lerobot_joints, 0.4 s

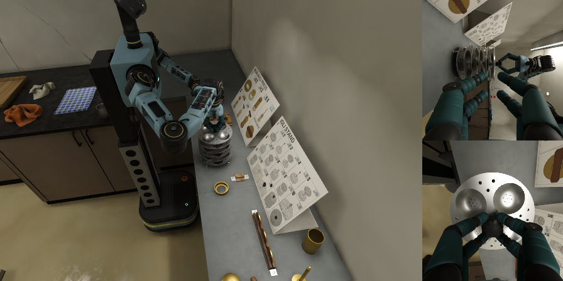R joints 53 66 -59 131 77 -97 67, 362 -228 210, 0 -1 -100, 99 -11 0, 12, tips 19 -14 129, 19 14 130, -19 12 129, -19 -13 130. L joints 1 53 -44 115 144 -33 67, 342 24 182, 18 -98 -5, -1 -5 100, 15, tips 19 15 131, 19 -16 131, -19 -16 131, -19 15 131. Torso joints 832. Base. Camera 256 -1080 945, 7 72 -69, 99 -14 -5
{"right_j1.pos": 53.0, "right_j2.pos": 65.8, "right_j3.pos": -58.8, "right_j4.pos": 131.1, "right_j5.pos": 76.8, "right_j6.pos": -97.3, "right_j7.pos": 66.5, "right_grip.pos": 10, "right_thumb_x.pos": 19.2, "right_thumb_y.pos": -13.9, "right_thumb_z.pos": 129.3, "right_index_x.pos": 18.6, "right_index_y.pos": 13.8, "right_index_z.pos": 129.7, "right_middle_x.pos": -18.6, "right_middle_y.pos": 12.4, "right_middle_z.pos": 129.2, "right_ring_x.pos": -18.6, "right_ring_y.pos": -12.9, "right_ring_z.pos": 129.6, "left_j1.pos": 0.5, "left_j2.pos": 53.2, "left_j3.pos": -44.2, "left_j4.pos": 115.0, "left_j5.pos": 143.6, "left_j6.pos": -33.2, "left_j7.pos": 67.3, "left_grip.pos": 13, "left_thumb_x.pos": 18.8, "left_thumb_y.pos": 15.4, "left_thumb_z.pos": 131.0, "left_index_x.pos": 18.6, "left_index_y.pos": -15.6, "left_index_z.pos": 130.9, "left_middle_x.pos": -18.6, "left_middle_y.pos": -15.8, "left_middle_z.pos": 131.1, "left_ring_x.pos": -18.6, "left_ring_y.pos": 15.2, "left_ring_z.pos": 131.5, "t1.pos": 832.0, "forward.pos": 0.0, "left.pos": 0.0, "turn_left.pos": 0.0}

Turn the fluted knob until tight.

{"right_j1.pos": 52.2, "right_j2.pos": 65.6, "right_j3.pos": -58.2, "right_j4.pos": 131.1, "right_j5.pos": 76.6, "right_j6.pos": -97.3, "right_j7.pos": 125.0, "right_grip.pos": 0, "right_thumb_x.pos": 18.4, "right_thumb_y.pos": -2.6, "right_thumb_z.pos": 124.8, "right_index_x.pos": 18.6, "right_index_y.pos": -5.9, "right_index_z.pos": 120.0, "right_middle_x.pos": -18.6, "right_middle_y.pos": -4.2, "right_middle_z.pos": 121.3, "right_ring_x.pos": -18.6, "right_ring_y.pos": 5.7, "right_ring_z.pos": 120.8, "left_j1.pos": 0.6, "left_j2.pos": 53.2, "left_j3.pos": -44.1, "left_j4.pos": 115.1, "left_j5.pos": 143.7, "left_j6.pos": -33.2, "left_j7.pos": 67.4, "left_grip.pos": 13, "left_thumb_x.pos": 18.9, "left_thumb_y.pos": 16.0, "left_thumb_z.pos": 131.1, "left_index_x.pos": 18.6, "left_index_y.pos": -15.3, "left_index_z.pos": 130.8, "left_middle_x.pos": -18.6, "left_middle_y.pos": -15.5, "left_middle_z.pos": 131.1, "left_ring_x.pos": -18.6, "left_ring_y.pos": 15.2, "left_ring_z.pos": 131.5, "t1.pos": 831.2, "forward.pos": 0.0, "left.pos": 0.0, "turn_left.pos": 0.0}
